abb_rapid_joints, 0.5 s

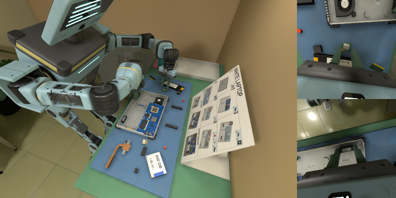R joints 121 -3 -98 96 -89 81 -82, 382 102 31, 1 1 -100, -2 100 1, 42. L joints 103 47 -73 97 89 -91 -57, 527 233 48, -3 -17 -98, -96 28 -2, 29. Torso joints 390. Base. Camera 666 -494 646, -24 67 -71, 94 34 1
T_ROB_R: MoveAbsJ [120.9,-3.0,-97.9,96.1,-88.8,81.2,-82.1], vmax, fine, tool0;
T_ROB_R: g_MoveTo 41.9;
T_ROB_L: MoveAbsJ [103.4,47.1,-72.6,97.3,88.9,-91.5,-57.4], vmax, fine, tool0;
T_ROB_L: g_MoveTo 29.5;
Set_torso [390.1];
Set_base [0.0,0.0,0.0];

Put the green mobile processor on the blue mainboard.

T_ROB_R: MoveAbsJ [120.6,-2.9,-98.1,96.2,-89.1,80.8,-82.1], vmax, fine, tool0;
T_ROB_R: g_MoveTo 32.2;
T_ROB_L: MoveAbsJ [104.4,43.7,-76.6,99.0,81.5,-94.7,-51.3], vmax, fine, tool0;
Set_base [0.0,0.1,0.0];
